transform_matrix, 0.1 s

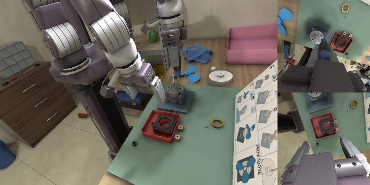R 380 -232 214, 3 26 -97, 99 -10 1, 94. L 425 -53 243, 0 0 -100, 15 -99 0, 29. Base. Camera 584 -545 497, -49 66 -57, 87 43 -24
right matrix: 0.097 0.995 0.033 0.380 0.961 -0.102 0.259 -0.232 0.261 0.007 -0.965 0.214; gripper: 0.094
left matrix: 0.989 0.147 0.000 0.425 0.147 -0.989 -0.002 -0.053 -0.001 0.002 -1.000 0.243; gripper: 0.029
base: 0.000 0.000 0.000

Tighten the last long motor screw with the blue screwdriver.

right matrix: 0.097 0.995 0.033 0.380 0.960 -0.102 0.259 -0.232 0.261 0.007 -0.965 0.213
left matrix: 0.985 -0.175 -0.002 0.424 -0.175 -0.985 -0.001 -0.051 -0.002 0.002 -1.000 0.240; gripper: 0.000
